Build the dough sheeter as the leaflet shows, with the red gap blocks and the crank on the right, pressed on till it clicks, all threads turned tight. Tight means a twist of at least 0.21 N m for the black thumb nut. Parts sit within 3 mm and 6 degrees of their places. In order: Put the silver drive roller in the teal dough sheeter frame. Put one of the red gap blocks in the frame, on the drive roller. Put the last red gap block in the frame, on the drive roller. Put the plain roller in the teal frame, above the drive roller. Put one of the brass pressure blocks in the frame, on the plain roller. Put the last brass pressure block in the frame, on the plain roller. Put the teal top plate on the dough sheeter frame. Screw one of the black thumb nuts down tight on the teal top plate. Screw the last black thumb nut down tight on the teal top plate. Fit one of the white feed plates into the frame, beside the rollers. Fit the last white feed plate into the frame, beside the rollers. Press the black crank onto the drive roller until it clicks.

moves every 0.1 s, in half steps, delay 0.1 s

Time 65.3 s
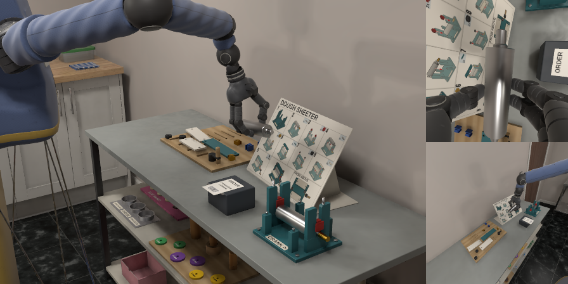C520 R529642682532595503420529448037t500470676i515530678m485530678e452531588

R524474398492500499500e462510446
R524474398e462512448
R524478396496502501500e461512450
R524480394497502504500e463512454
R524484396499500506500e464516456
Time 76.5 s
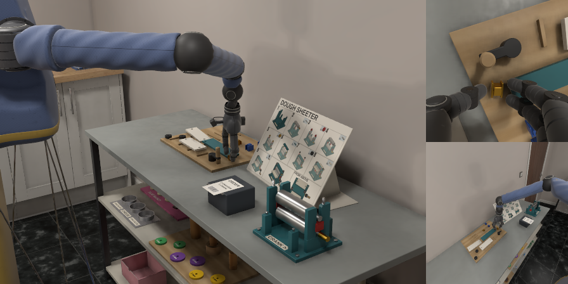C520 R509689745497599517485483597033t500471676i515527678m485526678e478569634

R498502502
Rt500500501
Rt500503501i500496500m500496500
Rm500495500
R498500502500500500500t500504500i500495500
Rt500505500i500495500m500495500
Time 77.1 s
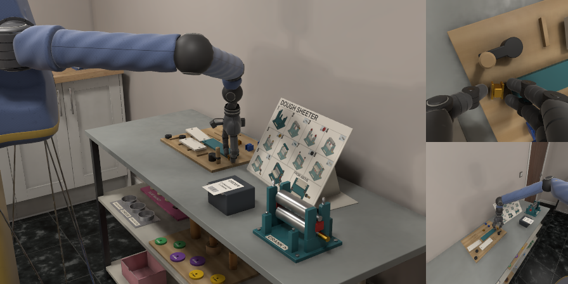C520 R509690745498599517485483597027t500474677i515524678m485523678e479569635

Rt500505500i500496500m500495500
Rt500505500i500495500m500495500
Rt500499500i500495500m500495500
Rt500502499i500499499m500498499
Rt500506497i500497498m500496498
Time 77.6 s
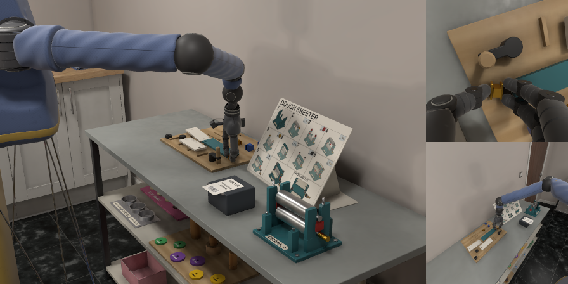C520 R509690746498599517484483597019t500477677i515519678m485518678e479569635

Rt500510496i500495497m500494497
Rt500510497i500494498
hold
hold
R498478500
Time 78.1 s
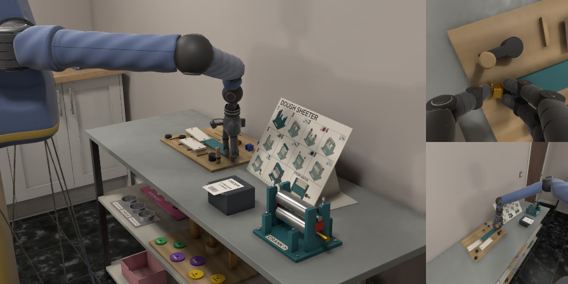C520 R509690745498599517485483597017t500479676i515519677m485518678e479569634

R501460492500500498500
R510444463497498491500
R516436434496496483500e483454441
R523436417497496481500e475452423
R524444411495496479500e471460423
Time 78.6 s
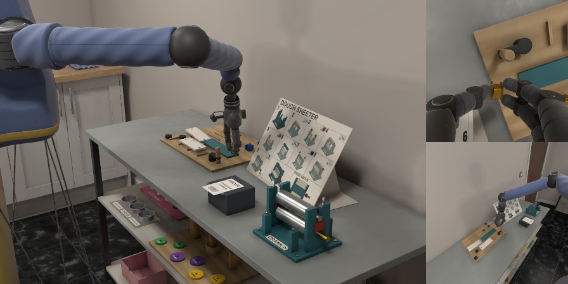C520 R514676730509598515480487597017t500479676i515519677m485518678e475559622

R524452407491496478500
R528448409491494478500
R526452409491496480500
R526454407489496480500e466474434
R527456405489496482500e465474438
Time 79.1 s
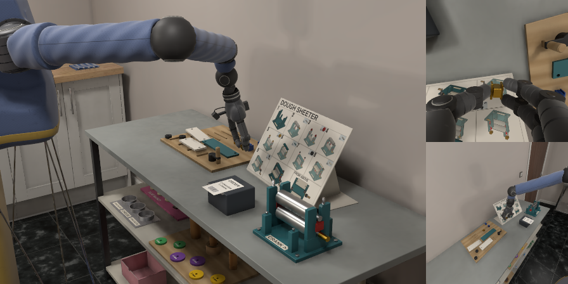C520 R521665707525596509475497597017t500479676i515519677m485518678e466551602

R529456405488496486500e463480438
R527458405489494490500e461490437
R529458403491494495500e460490441
R531460404492496497500e460490443
R531460404492496499500e462494448
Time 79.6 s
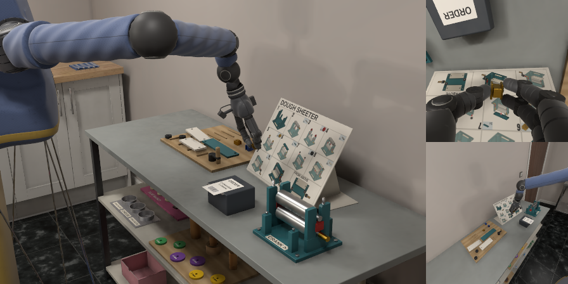C520 R530654681533594503470507595017t500479676i515519677m485518678e455547585

R529460405490494498500e461496450
R529462403490494498500e463498454
R529464401492496499500e462498456
R529466401492496499500e464496460
R529468401490496498500e465500462
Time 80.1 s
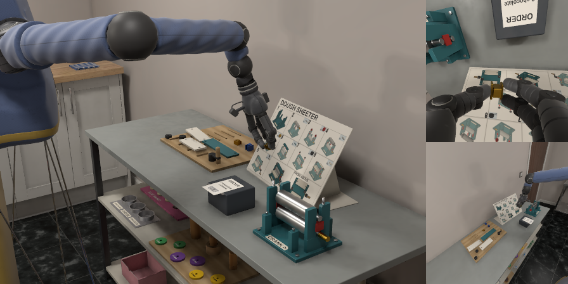C520 R539644651533594498465515593017t500479676i515519677m485518678e444545572

R531468402490494498500e469502467
R531470402492494499500e470502469
R532472400494494501500e472504471
R532476398495494505500e481504481
R532478398498494512500e489500490
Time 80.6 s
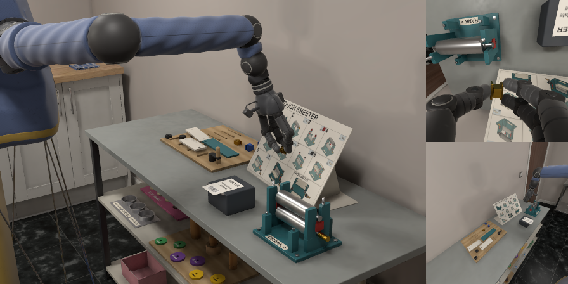C520 R547639627532595495460518590017t500479676i515519677m485518678e436545564

R534482398503494519500e505500505
R534488396505494523500e519496519
R534496396508492526500e535484538
R534502400510492526500e553462563
R530508410510494524500e566462581
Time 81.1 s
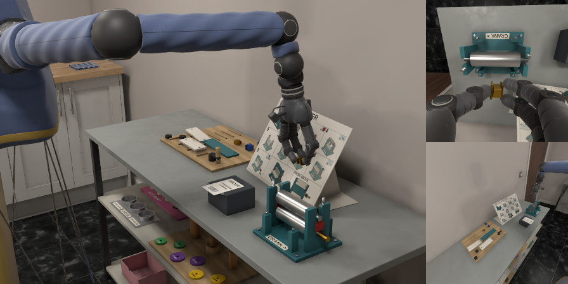C520 R557638596508600506450499587017t500479676i515519677m485518678e442540571

R526514421509494522500e574478594
R521526430507494519500e583504606
R517542442508496515500e588536611
R513554455506498513500e584562610
R506554473503498509500e562562582
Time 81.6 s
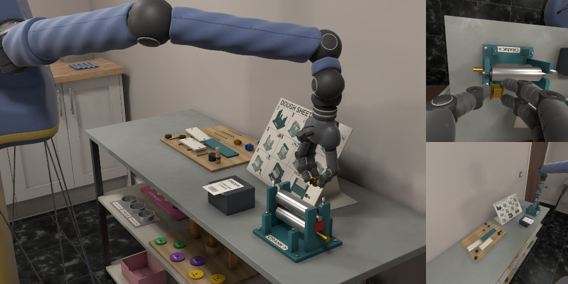C520 R562648581492599515449484584017t500479676i515519677m485518678e460542595

R502540490
R494520497
hold
hold
hold
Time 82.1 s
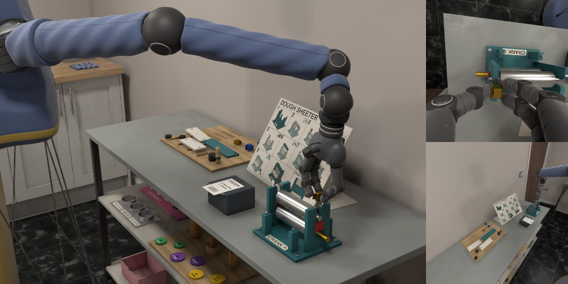C520 R563653579491599514448483584017t500479676i515519677m485518678e463546599

R491508505494496499500
R489516506492494499500
R489518506494496499500
R493514503
R495512503
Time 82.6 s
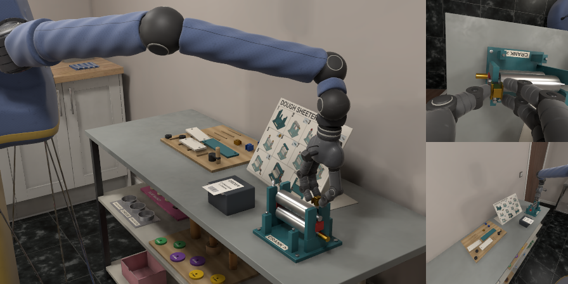C520 R563658580491599510446487583017t500479676i515519677m485518678e462546597

R495512503
R493512503
R492514501
R492516501
R492518501
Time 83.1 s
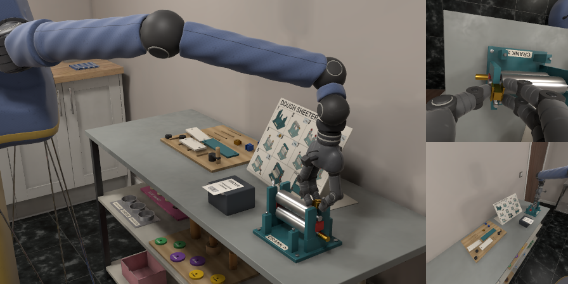C520 R563661580491599510446487583016t500480676i515519677m485518677e463548597

hold
R493508503
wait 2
R493498503
R494490501500500498500
R492490501505500493500
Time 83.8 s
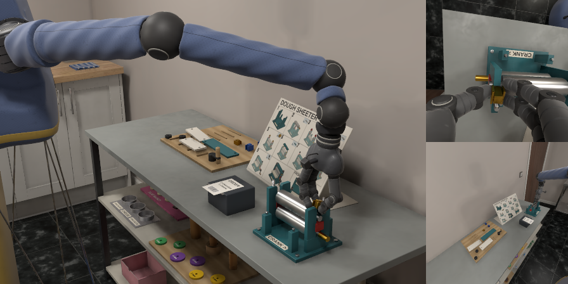C520 R562662580492599510445487583016t500480676i515519677m485518677e462548596

R490488498508498487500
R488486496511498483500e463516440
R490488498513498484500e462524442
R492492501513498484500e462522446
R493492503511498483500e463526450
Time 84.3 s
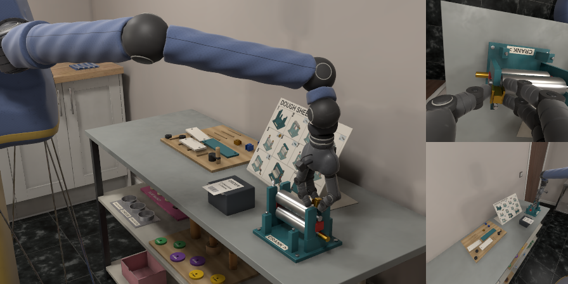C520 R562660579504598519442487581016t500480676i515519677m485518677e449549578

R494490501511498483500e461532450
R492490499510498485500
R492494499508498489500
hold
R498496502
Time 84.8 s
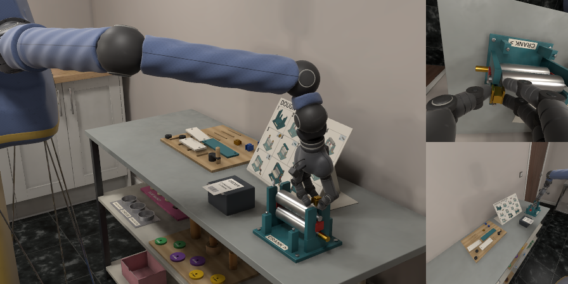C520 R561659579514596525439488579016t500480676i515519677m485518677e440553567

hold
hold
R498496502496500501500
R500496500494498501500
R500498502
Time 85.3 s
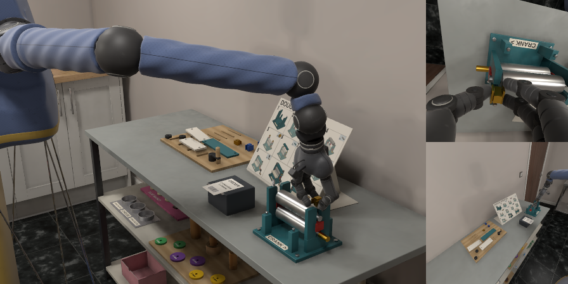C520 R562659579513596524439489578016t500480676i515519677m485518677e441552568

R496500501
R494500501
hold
hold
hold
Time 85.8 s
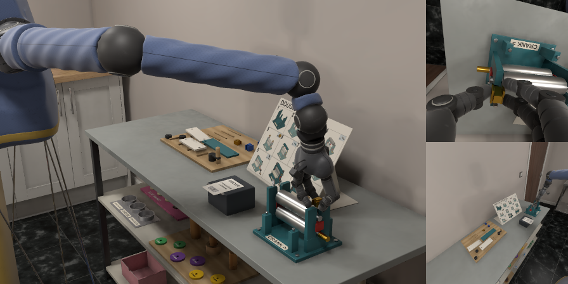C520 R562660579513596523439490578016t500480676i515519677m485518677e441552568

hold
hold
hold
R495494503
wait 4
R498496500
R498498500
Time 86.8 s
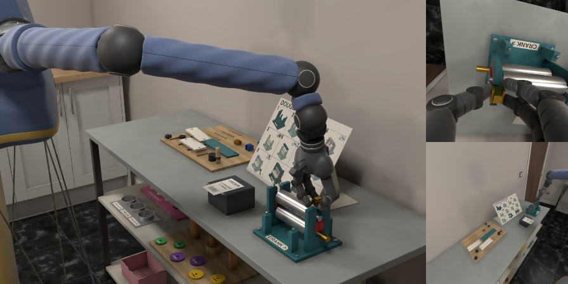C520 R562660579513596523439489578016t500480676i515519677m485518677e441552568

R496500501
R496502501
R496504501
R498504502
R496504501
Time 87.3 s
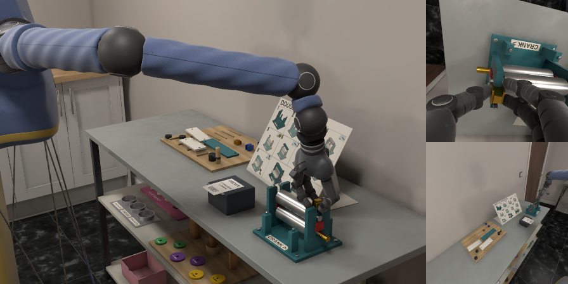C520 R562662579513596523439489578016t500480676i515519677m485518677e441553568

R496492501
hold
hold
hold
hold
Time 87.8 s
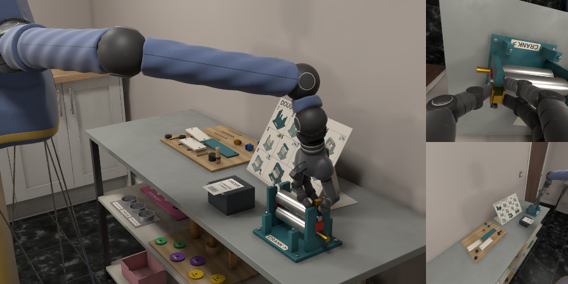C520 R562661579513596523439490578016t500480676i515519677m485518677e441553568

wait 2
R498498502
hold
R498500502
R498500502
R497500504
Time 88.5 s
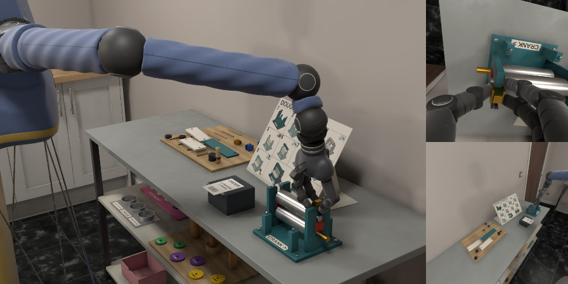C520 R562662579513596523439489578016t500480676i515519677m485518677e442553568

R495498503498500500500
R496500501
hold
hold
R498496502
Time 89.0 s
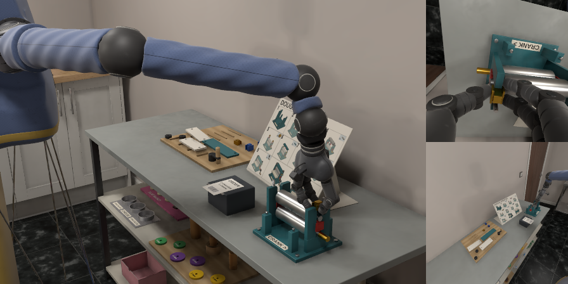C520 R562662579513597523439490578016t500480676i515519677m485518677e442553568

hold
hold
hold
hold
hold
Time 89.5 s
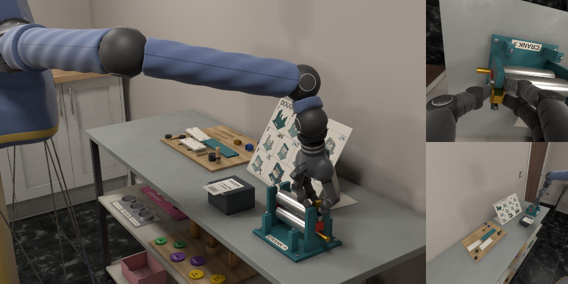C520 R562662579513597523439490578016t500480676i515519677m485518677e442553569

Rt500505498i500496499m500497499
Rt500501500i500499500m500499500
Rt500499500i500501500m500501500
Rt500498500i500502500m500502500
Ri500502500
hold
Rt500496500i500505500m500504500
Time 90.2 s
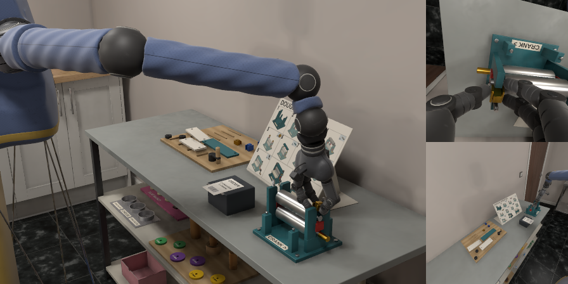C520 R562662579513597522439490578020t500477676i515520677m485520678e442553568

Ri500506500
R495494503t500497500i500506500
Ri500502500
Ri500500501m500502500
Rt500499500
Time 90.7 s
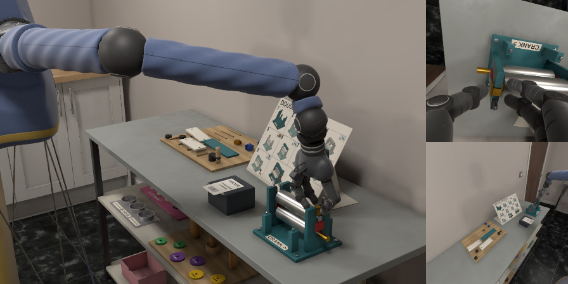C520 R562662579513597522439490578029t500474676i515526678m485525678e441553568

R498496502m500502500
hold
hold
hold
R496492501i500501500
R496472501
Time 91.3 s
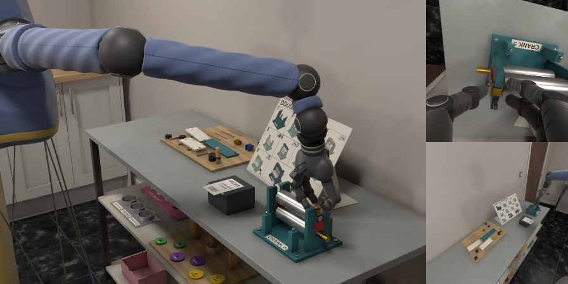C520 R562662579513597522439490578030t500473676i515526678m485526678e442553568

R495448503t500499500m500501500
R493422509498498500500i500501500
R484412522494496497500
R467428554487492494500t500499500e475486478
R451458583479486491500
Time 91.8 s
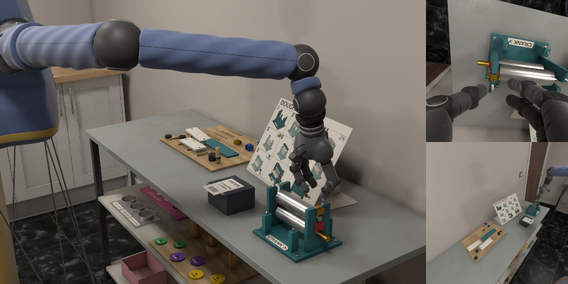C520 R560646582515597520437494578032t500472676i515527678m485527678e436547564

R442480598477482488500
R444490603477480488500
R445498605479480491500
R447502605481482491500e498494500
R447504605485480490500e503490505
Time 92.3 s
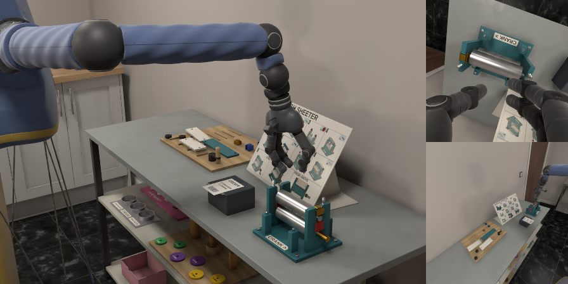C520 R545643611524597501425518563033t500471676i515527678m485527678e430547558

R450504604487480490500e511496510
R452506604489480492500e520496517
R455508606491480495500
R457508609493478495500
R459510607494478497500
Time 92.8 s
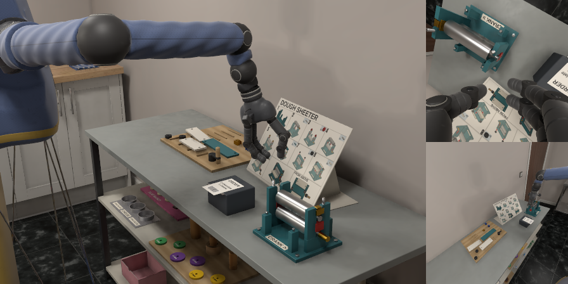C520 R534645635532595496417530548033t500471676i515527678m485527678e435544563

R462510605498478500500e538488540
R463512608500478502500
R465510608500478502500
R467512608500478502500
R471512607500478502500e546494556
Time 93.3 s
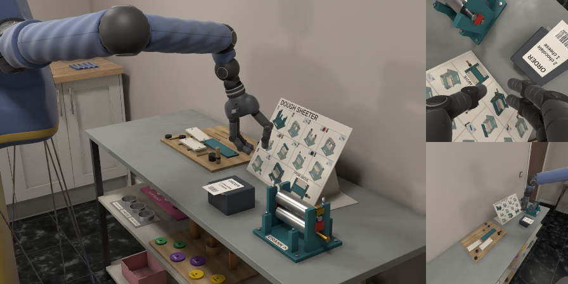C520 R525649664533594499410532529033t500471676i515527678m485527678e446541576

R471514609500478502500e547492562
R475514609500478500500e545494562
R477514610500478500500
R479514610500478500500
R481516610500478500500e545506574
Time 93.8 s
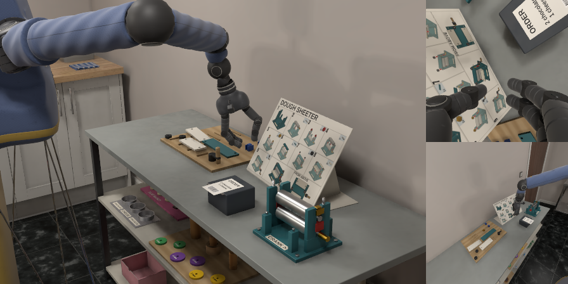C520 R518654696532595505405531508033t500471676i515527678m485527678e460539595

R485516611500478500500e543500577
R485516611500478500500
R487518609498478502500
R491518610497478504500
R495518613497478508500e537510599
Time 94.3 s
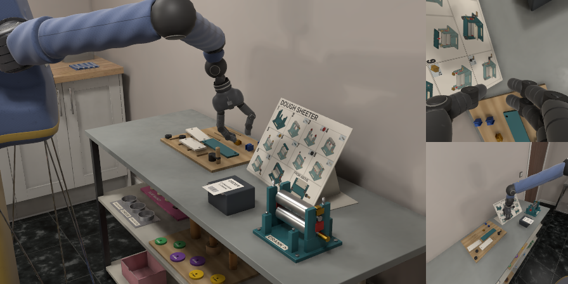C520 R516660726528595509405529488033t500471676i515527678m485527678e471540619

R497518611496480512500e532492608
R497518611494480513500e528492618
R499518611494478515500e526506623
R503522612491478519500e522518631
R505522610489480521500e517520642
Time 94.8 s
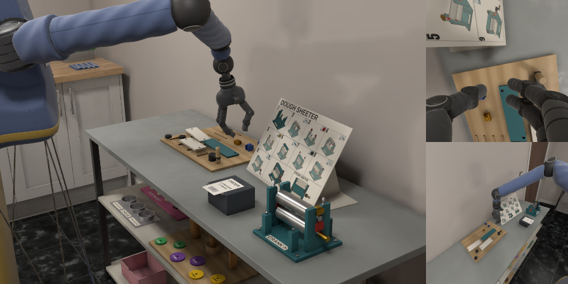C520 R516665752515599508406517470033t500471676i515527678m485527678e479540653

R508522606489480521500
R509522602487480520500
R508524594487482520500
R509524588489484521500
R507526574489486517500
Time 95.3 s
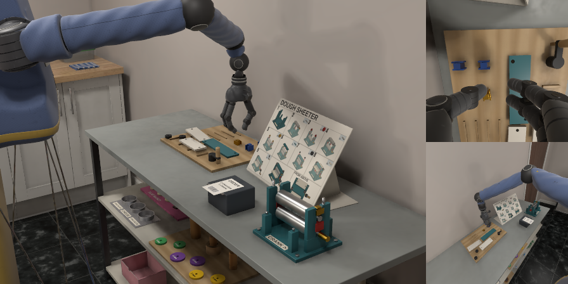C520 R518673781491600496413491452033t500471676i515527678m485527678e478547694

R504524555492490511500
R501518535495494507500
R500506514
hold
hold
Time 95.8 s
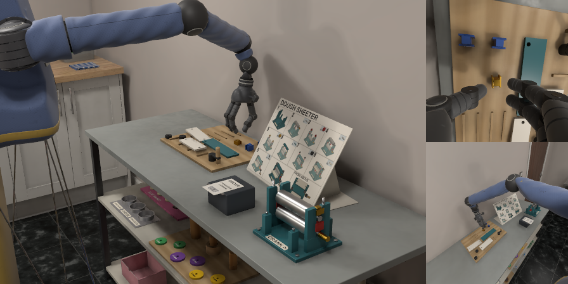C520 R519677790485598491416482448033t500471676i515527678m485527678e474552711

hold
hold
R498500500
hold
hold
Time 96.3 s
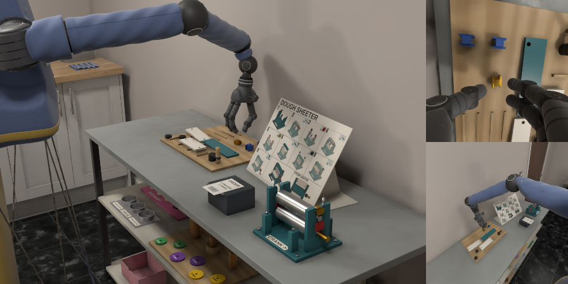C520 R519677789485599491416483448033t500471676i515527678m485527678e474553711

R496498501
R496498501
R496500501
R494516501498492500500
R492536501498486500500
R490542500500488500500
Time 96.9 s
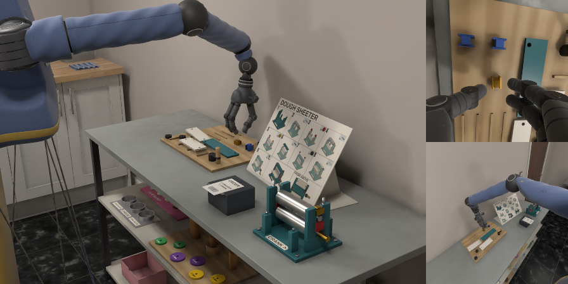C520 R519680789485598490418482445033t500471676i515527678m485527678e474555713

R490538498500494498500
R492530497
R492526497
R496514499
hold
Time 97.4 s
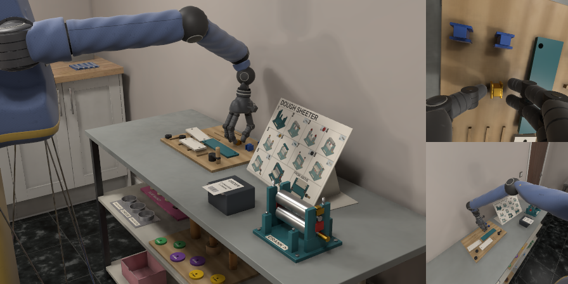C520 R517690789487599490421483442032t500472676i515527678m485527678e474559713

R496500501
Rt500502501i500496500m500497500
Rt500504501i500495500m500496500
Ri500495500m500496500
Rt500505500i500495500m500496500
